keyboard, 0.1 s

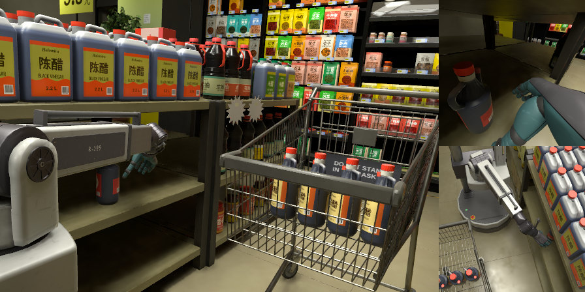R -304 356 1225, -53 84 7, 16 2 99, 93, tips 15 -10 122, 22 103 119, 4 105 123, -12 106 120, -28 102 98. Camera 966, 1 19 98, 100 -7 0

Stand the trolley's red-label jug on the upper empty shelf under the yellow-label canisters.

> d16 r3 s9
